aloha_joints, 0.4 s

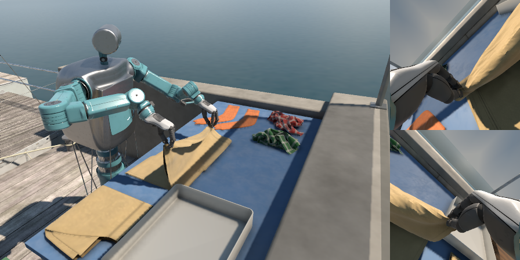R joints 111 61 -97 115 -128 71 -109, 577 -287 204, 17 -3 -98, 97 -16 17, 0, tips 17 36 124, 22 51 126, 6 48 124. L joints 57 26 -44 101 23 -79 38, 616 131 103, 17 -3 -98, -97 15 -18, 0, tips 15 -35 124, 21 -49 125, 6 -49 125. Torso joints 247. Base. Camera 1027 -1127 752, -33 83 -46, 93 36 -3
[1.004, 0.449, -0.771, 1.771, 0.403, -1.382, 0.670, 0.00, 0.015, -0.035, 0.124, 0.021, -0.049, 0.125, 0.006, -0.049, 0.125, 1.944, 1.058, -1.697, 2.013, -2.233, 1.240, -1.901, 0.00, 0.017, 0.036, 0.124, 0.022, 0.051, 0.126, 0.006, 0.048, 0.124, 0.247, 0.000, 0.000, 0.000]

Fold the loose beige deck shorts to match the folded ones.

[1.003, 0.449, -0.771, 1.772, 0.403, -1.382, 0.670, 0.00, 0.020, -0.071, 0.106, 0.018, -0.024, 0.112, 0.005, -0.038, 0.119, 1.945, 1.059, -1.697, 2.013, -2.233, 1.240, -1.902, 0.00, 0.020, 0.072, 0.106, 0.017, 0.025, 0.111, 0.005, 0.038, 0.118, 0.247, 0.000, 0.000, 0.000]
